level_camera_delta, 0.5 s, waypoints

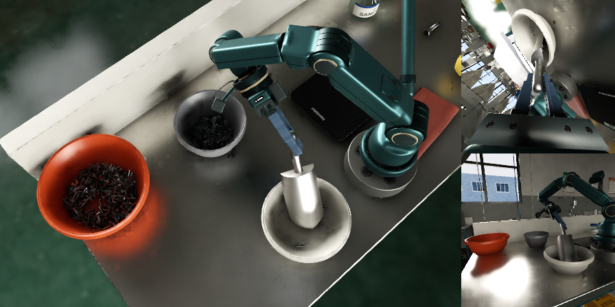R 103 795 380, 54 59 -60, 12 66 74, 21. Camera 936, -3 91 42, 100 3 0

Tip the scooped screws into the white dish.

R501465512480446567479
